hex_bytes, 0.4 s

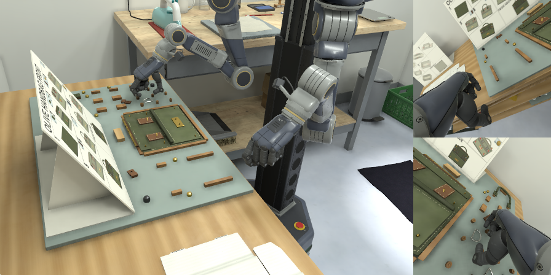R -186 611 1189, -1 100 0, -89 -1 -45, 26, tips 16 18 107, 16 75 108, 7 44 74, -10 40 66, -21 39 60. L 164 563 745, 0 100 0, 88 0 48, 23, tips 17 -21 106, 17 -73 108, 6 -44 74, -10 -40 66, -21 -39 60. Base. Camera 640, 2 55 84, 100 -4 0

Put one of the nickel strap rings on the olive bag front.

8508078D57DE7FD8DDB8C800800800800800800800800800800800800800800800800800800800800800C3B800800800800800800800800800800800800800800800800800800
